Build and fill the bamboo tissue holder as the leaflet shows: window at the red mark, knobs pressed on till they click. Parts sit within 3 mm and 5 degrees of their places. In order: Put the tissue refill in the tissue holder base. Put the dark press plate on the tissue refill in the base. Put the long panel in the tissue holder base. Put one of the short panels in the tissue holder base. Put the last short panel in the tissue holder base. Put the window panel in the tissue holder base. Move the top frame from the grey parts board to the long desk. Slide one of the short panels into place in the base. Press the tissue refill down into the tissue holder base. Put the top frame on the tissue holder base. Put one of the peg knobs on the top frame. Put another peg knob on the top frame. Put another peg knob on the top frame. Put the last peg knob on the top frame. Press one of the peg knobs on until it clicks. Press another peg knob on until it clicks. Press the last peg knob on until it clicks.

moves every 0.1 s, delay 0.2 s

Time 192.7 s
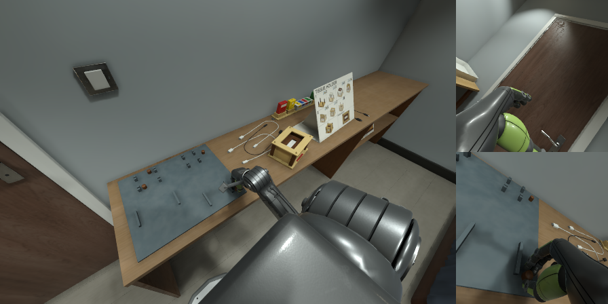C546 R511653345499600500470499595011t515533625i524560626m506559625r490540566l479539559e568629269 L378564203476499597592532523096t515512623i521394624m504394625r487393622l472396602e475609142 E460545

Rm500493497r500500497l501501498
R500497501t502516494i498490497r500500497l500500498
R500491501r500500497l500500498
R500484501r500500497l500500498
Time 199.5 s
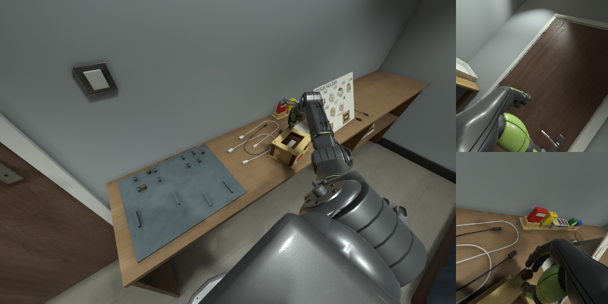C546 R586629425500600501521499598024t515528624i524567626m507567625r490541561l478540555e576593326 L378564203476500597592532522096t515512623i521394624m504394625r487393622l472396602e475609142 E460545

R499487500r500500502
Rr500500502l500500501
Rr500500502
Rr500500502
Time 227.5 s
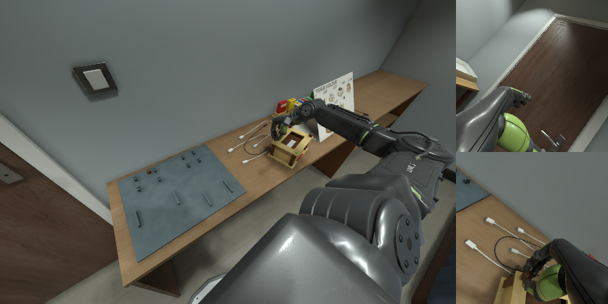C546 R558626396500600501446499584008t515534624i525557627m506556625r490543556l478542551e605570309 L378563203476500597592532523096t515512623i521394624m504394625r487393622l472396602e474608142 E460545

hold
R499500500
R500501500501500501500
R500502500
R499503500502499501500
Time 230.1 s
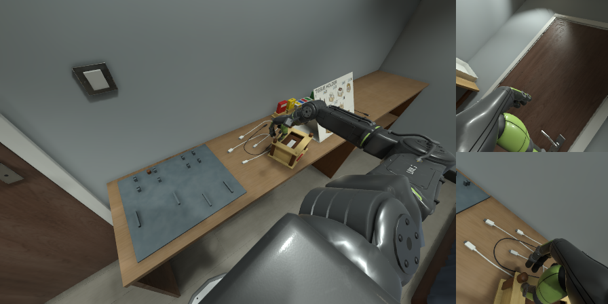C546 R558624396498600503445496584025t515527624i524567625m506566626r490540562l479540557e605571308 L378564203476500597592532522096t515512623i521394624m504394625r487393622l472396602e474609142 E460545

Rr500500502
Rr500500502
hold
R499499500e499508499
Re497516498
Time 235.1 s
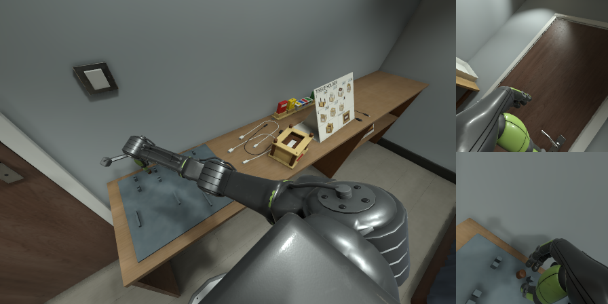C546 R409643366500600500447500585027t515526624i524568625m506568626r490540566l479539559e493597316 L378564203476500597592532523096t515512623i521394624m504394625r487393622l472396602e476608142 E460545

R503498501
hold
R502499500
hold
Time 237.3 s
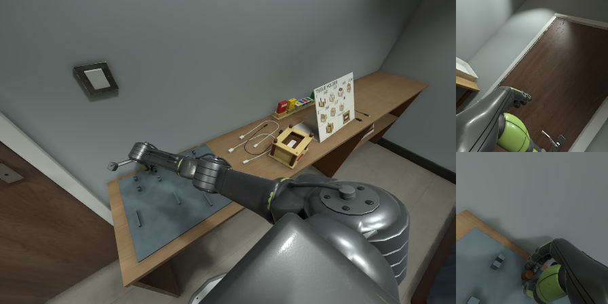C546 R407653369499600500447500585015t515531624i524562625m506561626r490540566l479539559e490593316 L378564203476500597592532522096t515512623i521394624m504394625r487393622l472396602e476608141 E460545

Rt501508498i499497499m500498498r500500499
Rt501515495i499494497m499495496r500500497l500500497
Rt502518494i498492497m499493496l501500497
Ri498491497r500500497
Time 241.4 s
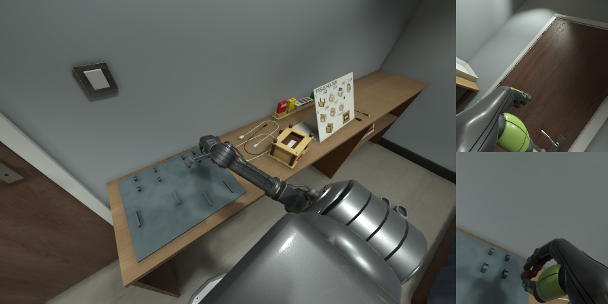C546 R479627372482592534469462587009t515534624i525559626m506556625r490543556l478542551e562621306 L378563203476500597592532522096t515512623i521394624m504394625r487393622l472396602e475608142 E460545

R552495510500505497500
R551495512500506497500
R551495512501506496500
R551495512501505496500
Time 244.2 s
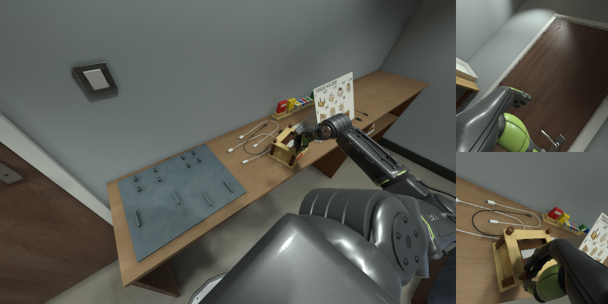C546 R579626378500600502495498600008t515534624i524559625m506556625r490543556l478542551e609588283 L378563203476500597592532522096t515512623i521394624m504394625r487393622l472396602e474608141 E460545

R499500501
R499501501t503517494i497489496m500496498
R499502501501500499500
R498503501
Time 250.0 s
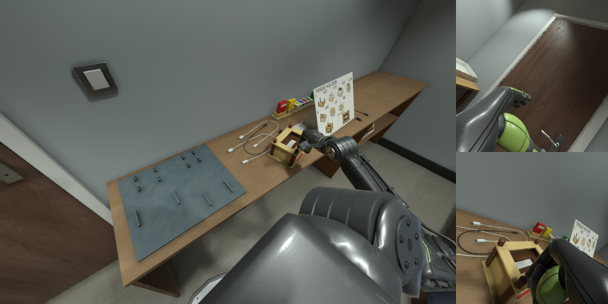C546 R579624377491594534502466594000t521544581i517548625m506543575r490540567l477538560e603602266 L378563203476500597592532522096t515512623i521394624m504394625r487393622l472396602e474608141 E460545

R500504501
R500506501
R499505500
R499505500
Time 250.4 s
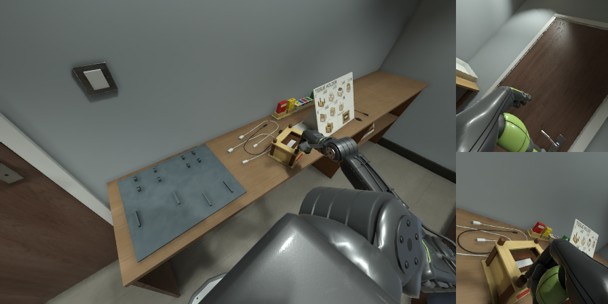C546 R579625377491594534502466594000t521544581i517548625m506543575r490540567l477538560e603602266 L378563203476500597592532522096t515512623i521394624m504394625r487393622l472396602e474608142 E460545

R499506500
R499508500
R499510500i500499500
R499512500
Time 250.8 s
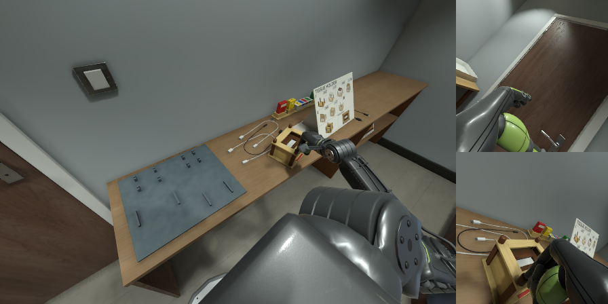C546 R580627378491593535502465594000t521544581i517548625m506543575r490540567l477538560e602603266 L378563203476499597592532523096t515512623i521394624m504394625r487393622l472396602e474608142 E460545

R499513500
R500515500
R500518500
R500520499i500499500
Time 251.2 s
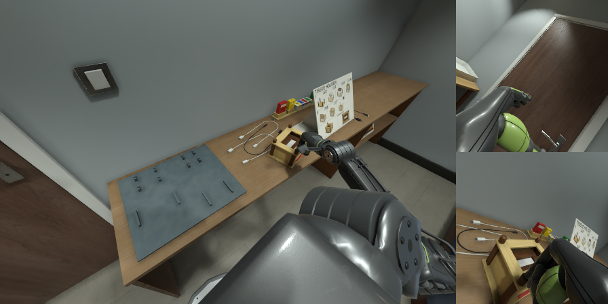C546 R579627378491593536501464593000t521544581i517548625m506543575r490540567l477538560e602604267 L378564203476499597592532523096t515512623i521394624m504394625r487393622l472396602e474608142 E460545

R500522499
R500525500
R501502503499500500500i501497499
hold
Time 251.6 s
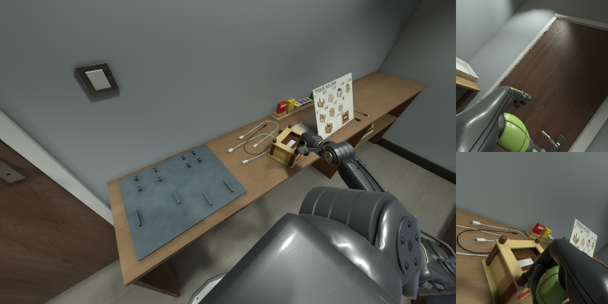C545 R580628379491592537501463593000t521544581i517549625m506543575r490540567l477538560e602604267 L378564204476499597592532523096t515512623i521394624m504394625r487393622l472396602e475608143 E460545

R500503504
Ri500498499
hold
hold
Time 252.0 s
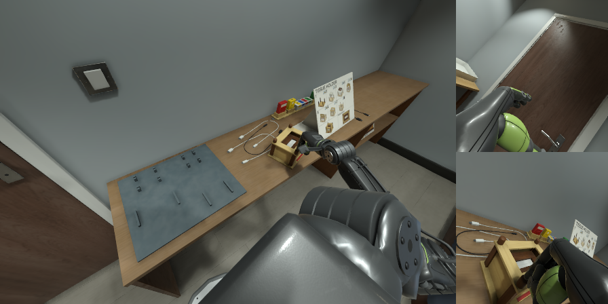C546 R580627379491592537501463593000t521544581i518545623m506543575r490540567l477538560e602604265 L378563203477500597592532522096t515512623i521394624m504394625r487393622l472396602e474608141 E460545

R499495500
R499488500
R499488501i500500501
hold
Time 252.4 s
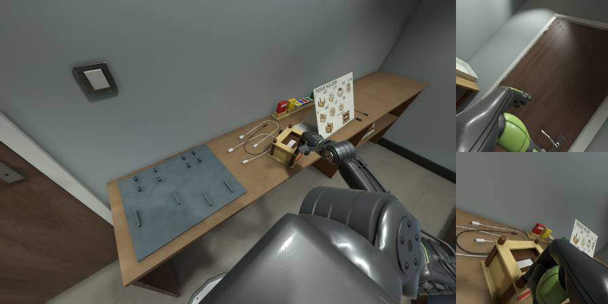C546 R580627378491593537501463593000t521544581i518545623m506543575r490540567l477538560e602604266 L378563203476500597592532522096t515512623i521394624m504394625r487393622l472396602e474608142 E460545

Ri499503501
hold
hold
hold
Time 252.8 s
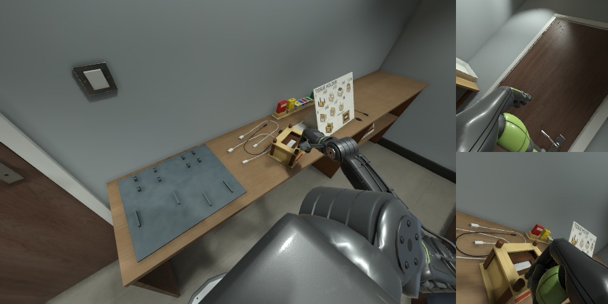C546 R580624378491593536501464593000t521544580i517546624m506543575r490540567l477538560e603603266 L378563203476500597592532522096t515512623i521394624m504394625r487393622l472396602e474608142 E460545

hold
R500500500
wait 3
R492495506
R484493513
R473494523499500500500
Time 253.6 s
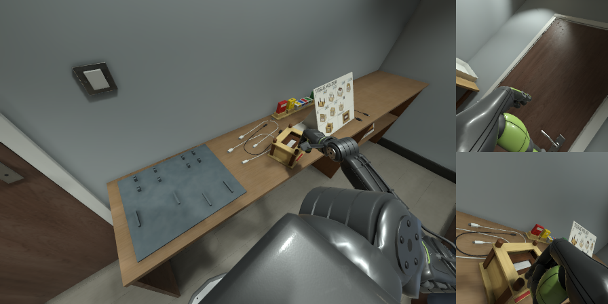C546 R580624378491593536502464593000t521544580i517546624m506543575r490540567l477538560e603603266 L378563203476500597592532523096t515512623i521394624m504394625r487393622l472396602e474608142 E460545

R465498530
R461499532498500500500
R464501529
R475503520e492499526
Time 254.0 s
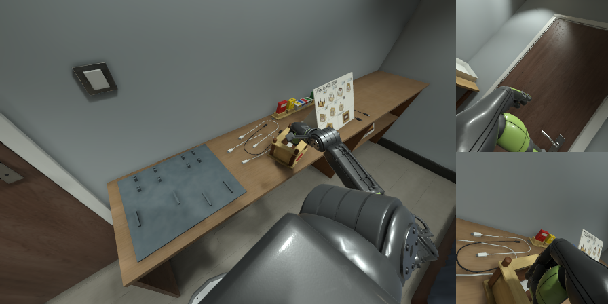C546 R568622389491593535502465594000t521544580i517546624m506543575r490540567l477538560e600605278 L378563203476500597592532523096t515512623i521394624m504394625r487393622l472396602e474608141 E460545

R486506511
R494505504500500500500
hold
hold
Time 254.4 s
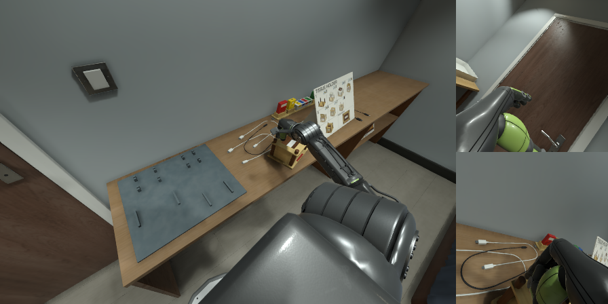C546 R559624396491594534502466594000t521544580i517546624m506543575r490540567l478538560e597605290 L378563203476500597592532522096t515512623i521394624m504394625r487393622l472396602e475608141 E460545

hold
hold
R499502500
R499504499
R498505499
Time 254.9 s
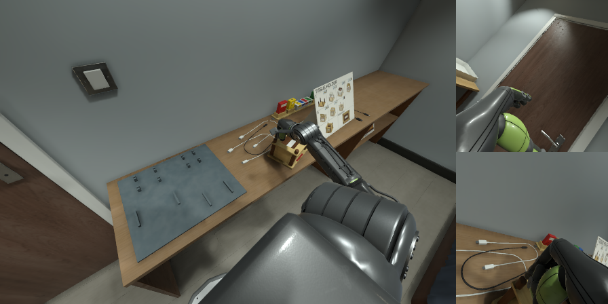C546 R559624396491594534502466594000t521544580i517546624m506543575r490540567l477538560e596605290 L378563203476500597592532523096t515512623i521394624m504394625r487393622l472396602e474608141 E460545

R499505500
R499505501
R499506500
R499508500499501499500
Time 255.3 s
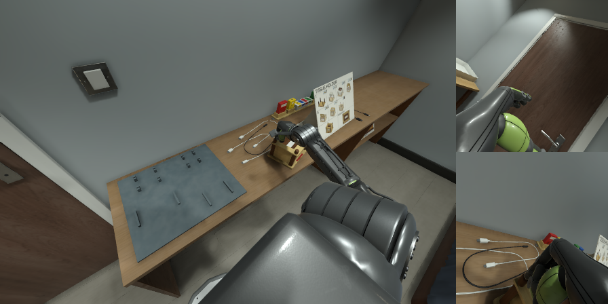C546 R559626396490593534502466594000t521544580i517546624m506543575r490540567l478538560e596606290 L378563203476500597592532522096t515512623i521394624m504394625r487393622l472396602e474608142 E460545

R499510500i500502501
R499512500i500503501
R500514500
R500517500i500501500
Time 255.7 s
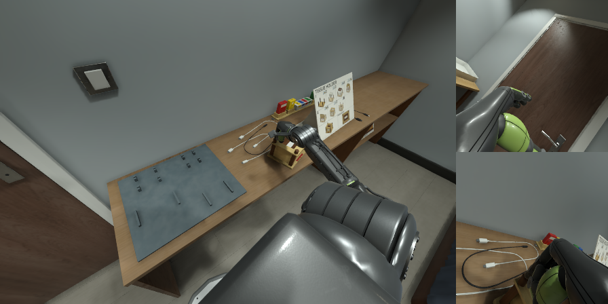C546 R559627397491593535502465594000t521544581i517548625m506543575r490540567l478538560e595607291 L378564203476499597592532523096t515512623i521394624m504394625r487393622l472396602e475608142 E460545

R500519500
R500522501497500500500
R500524501i499502501
R501527500i499503501
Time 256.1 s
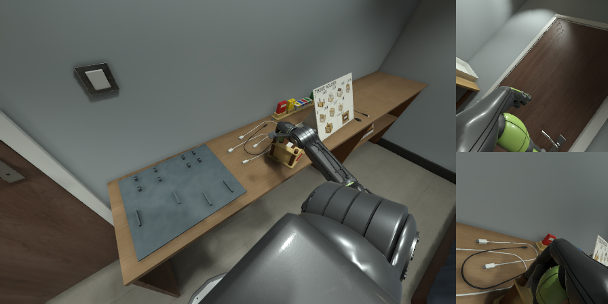C545 R559627398491593537502463593000t521544581i517550625m506543575r490540567l478538560e595608291 L378564203476499597592532523096t515512623i521394624m504394625r487393622l472396602e475608143 E460545

R501502503500500500500i499502501
R502502504i500499500
Ri500497499
R499501500499500500500i501495498
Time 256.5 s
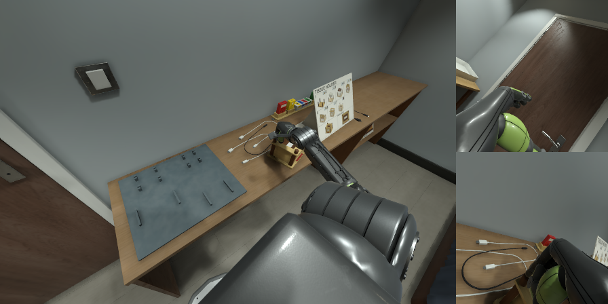C546 R559626398491592538502462592000t521544581i516552626m506543574r490540567l477538560e595608290 L378564204476499597592532522096t515512623i521394624m504394625r487393622l472396602e475608142 E460545

hold
Ri501496499
Ri501494498
R499494500
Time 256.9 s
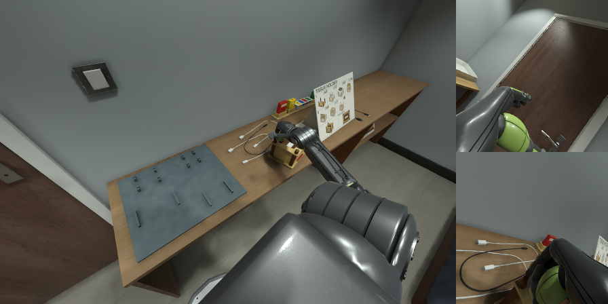C546 R558627397491592537502463593000t521544581i517552626m506543574r490540567l478538560e594608289 L378563203476500597592532522096t515512623i521394624m504394625r487393622l472396602e475608141 E460545

R499487500
R498487500
R498492500i500499500
Ri500501501
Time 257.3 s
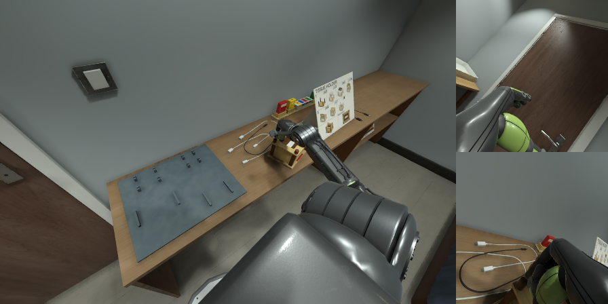C546 R558624397491592537502463593000t521544581i517547624m506543574r490540567l477538560e595607289 L378563203476500597592532523096t515512623i521394624m504394625r487393622l472396602e474608141 E460545

R499499501
hold
R499501500499500500500
R500503499498500500500
R500504499498500500500
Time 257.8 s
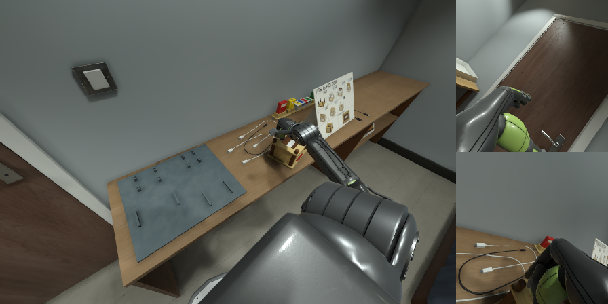C546 R558623397491592537502463593000t521544581i518547624m506543574r490540567l477538560e595607290 L378563203476500597592532523096t515512623i521394624m504394625r487393622l472396602e474608141 E460545

R500505499498500500500
R500505499
R500505500
R499505500
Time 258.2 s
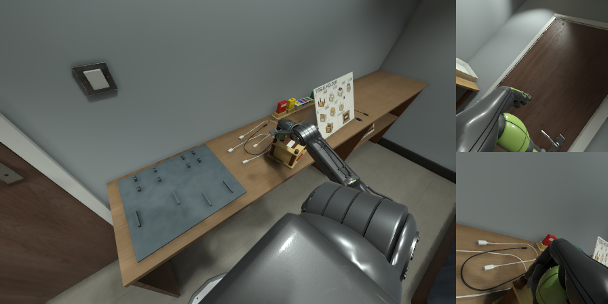C546 R559625396490593535502465594000t521544581i518547624m506543574r490540567l478538560e595606290 L378563203476500597592532522096t515512623i521394624m504394625r487393622l472396602e474608141 E460545

R499505500
R499507500499500500500
R499509500i499501500
R499512500
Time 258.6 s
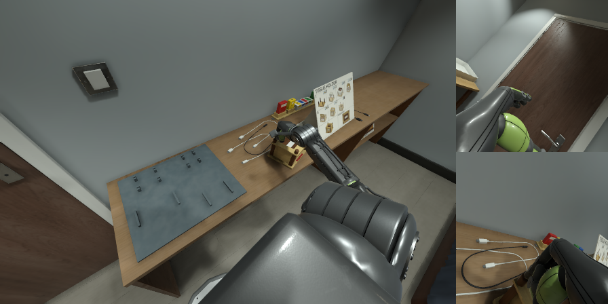C546 R559627397490593535502465594000t521544581i518547624m506543574r490540567l478538560e595607290 L378563203476499597592532523096t515512623i521394624m504394625r487393622l472396602e475608142 E460545

R499514500
R499515500i499502501
R499517500
R500520500
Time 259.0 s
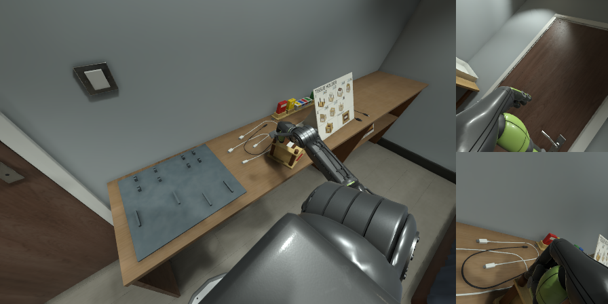C546 R559627397490593536502464593000t521544580i517547624m506543574r490540567l478538560e595607290 L378564203476499597592532523096t515512623i521394624m504394625r487393622l472396602e475608142 E460545

R500522500
R501525500i500499500 L500499504
R501527500i500499500
R502529500i500498499
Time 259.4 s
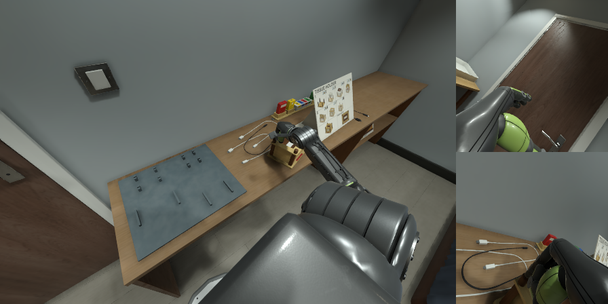C545 R559627398490592537502463593000t521544581i517550625m506543574r490540567l477538560e595608291 L378564204476499597592532523096t515512623i521394624m504394625r487393622l472396602e475608143 E460545

R502531500
R501502503499500500500
hold
Ri500497499
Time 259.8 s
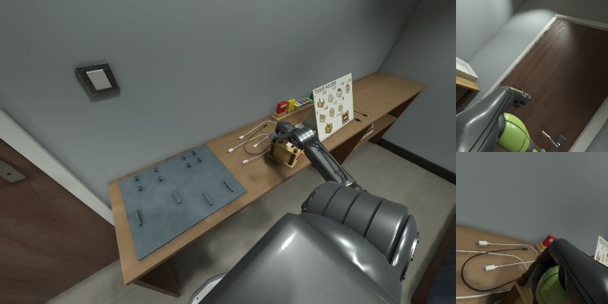C545 R558628399490592539502461592000t521544581i517550625m506543574r490540567l478538560e594609291 L378564204476499597592532523096t515512623i521394624m504394625r487393622l472396602e475608143 E460545

Ri500497499
hold
R499502498
R499500499i501495499
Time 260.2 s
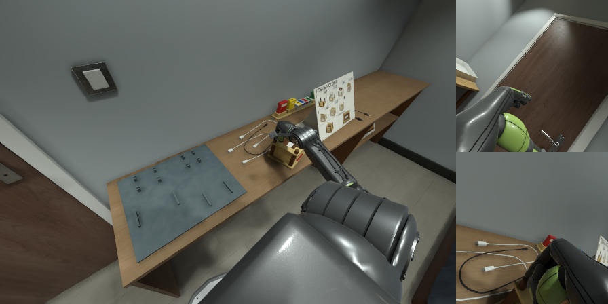C546 R558627398489592538502462593000t521544581i517549624m506543574r490540567l477538560e594608289 L378563203476500597592532522096t515512623i521394624m504394625r487393622l472396602e474608141 E460545

R499493500
R499487500i501496499
R499489500
hold
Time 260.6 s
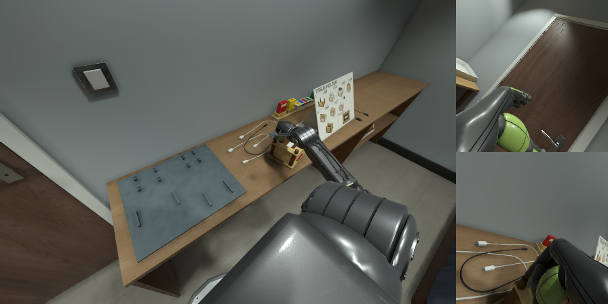C546 R558626397490592537502463593000t521544581i518547624m506543574r490540567l477538560e594608289 L378563203476500597592532522096t515512623i521394624m504394625r487393622l472396602e474608142 E460545

Ri499502501
hold
R501498502
R506495508500502500500
R514494517500503500500
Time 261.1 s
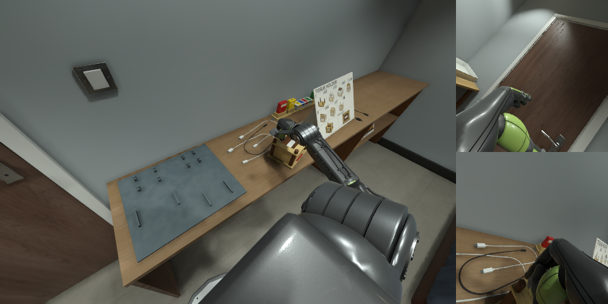C546 R558624397490592537502463593000t521544580i517547624m506543574r490540567l478538560e595607290 L378563203476500597592532522096t515512623i521394624m504394625r487393622l472396602e474608142 E460545

R523496527499505500500
R530498534498506499500
R533499537498506499500e501481526
R533499537499507499500e500480526
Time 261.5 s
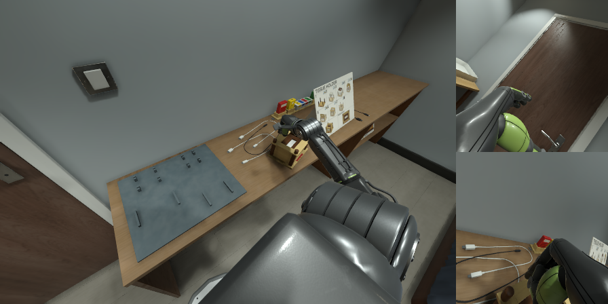C546 R565622404491592537506463593000t521544580i517547624m506543574r490540567l478538560e595604295 L378563203476500597592532522096t515512623i521394624m504394625r487393622l472396602e474608142 E460545

R532499536499507499500
R528500531499506500500
R519503521500504500500
R509506511500502499500
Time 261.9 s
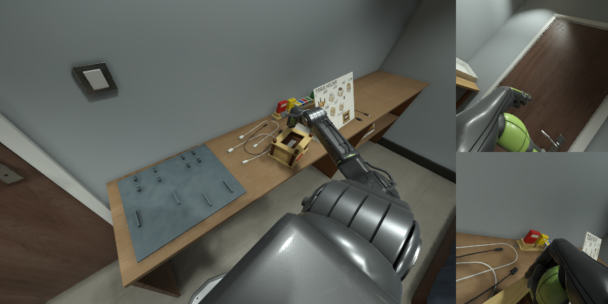C546 R579623420495594535514466593000t521544580i517547624m506543574r490540567l478538560e595596306 L378563203476500597592532522096t515512623i521394624m504394625r487393622l472396602e474608141 E460545

R502504504
R500500501
hold
hold
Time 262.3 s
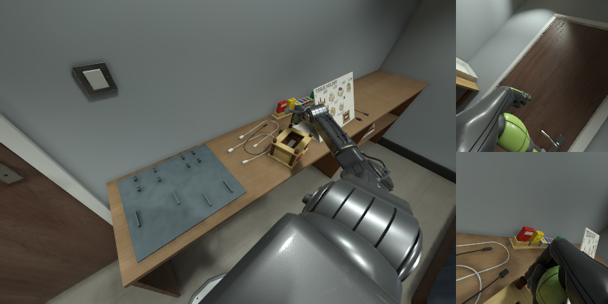C546 R585624426497594534518467593000t521544580i517547624m506543574r490540567l477538560e593593311 L378563203476500597592532522096t515512623i521394624m504394625r487393622l472396602e474608141 E460545

hold
hold
R497499500
hold
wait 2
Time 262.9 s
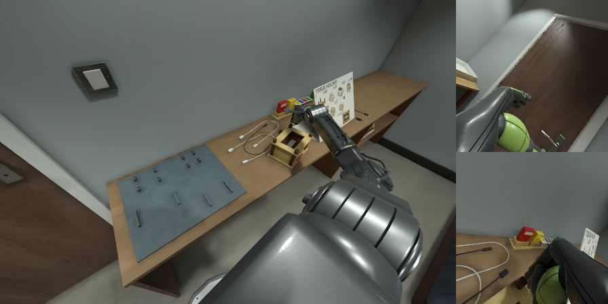C546 R585624426497594535518466593000t521544580i517547624m506543574r490540567l478538560e593593311 L378563203476500597592532523096t515512623i521394624m504394625r487393622l472396602e474608141 E460545

R499500500
R500502499500501500500
R500504499
R499505499
R498505500
R499505500
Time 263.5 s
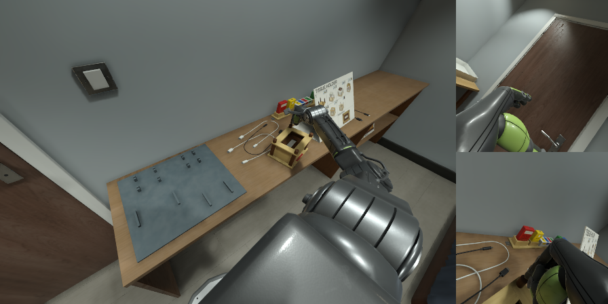C546 R586625425497594535519466592000t521544580i517547624m506543574r490540567l478538560e592594311 L378563203476500597592532522096t515512623i521394624m504394625r487393622l472396602e474608141 E460545

R499506500
R499508500500500500500
R499511500i500502501
R499513500
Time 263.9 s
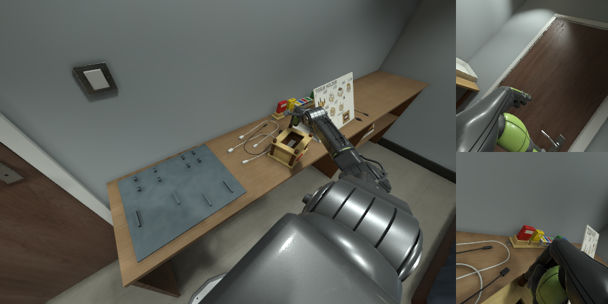C546 R586627426497593535518466592000t521544580i517547624m506543574r490540567l478538560e592595311 L378563203476499597592532523096t515512623i521394624m504394625r487393622l472396602e475608142 E460545

R500514499
R500517499
R500519500
R500522500
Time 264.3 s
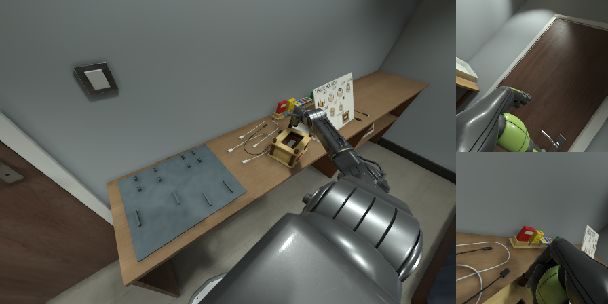C546 R586627427497593537518464592000t521544580i517549625m506543574r490540567l477538560e592596312 L378564203476499597592532523096t515512623i521394624m504394625r487393622l472396602e475608142 E460545

R500524500
R501526499
R501528499i500498499
R501530498
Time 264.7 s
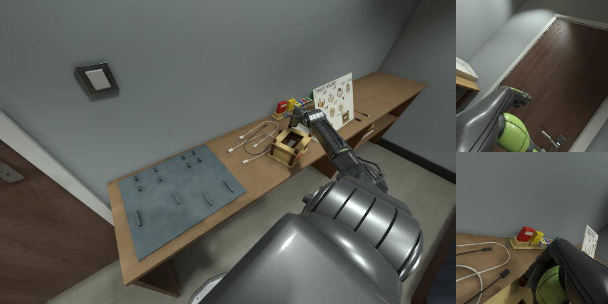C546 R586627427497592538518463591000t521544581i517550625m506543574r490540567l478538560e592596313 L378564203476499597592532523096t515512623i521394624m504394625r487393622l472396602e475608143 E460545

R501503503499500500500
Ri500498500
Ri500496499
Ri500496499
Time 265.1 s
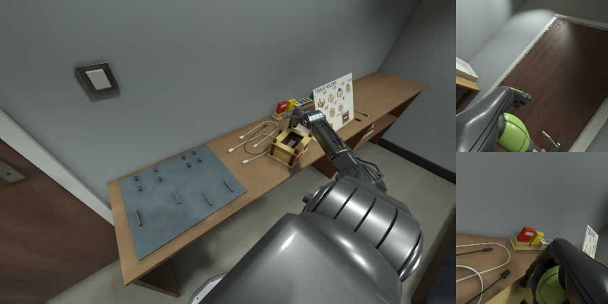C546 R586627428497592539518463591000t521544581i517552626m506543574r490540567l478538560e592596312 L378564204476499597592532523096t515512623i521394624m504394625r487393622l472396602e475608143 E460545

hold
Ri501495498
R499500500
R499492500i501494498
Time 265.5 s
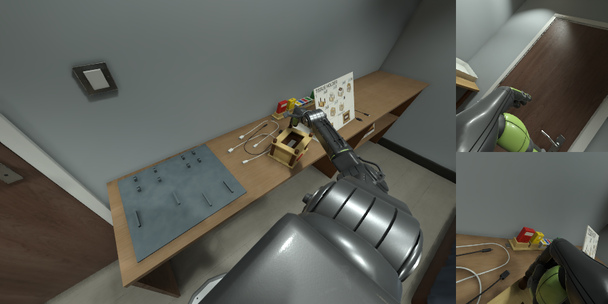C546 R586627427497592539518462591000t521544581i517550625m506543574r490540567l477538560e591596311 L378563203476500597592532522096t515512623i521394624m504394625r487393622l472396602e475608142 E460545

R499486499i500497499
R499489499i500497499
Ri500501500
Ri500502501
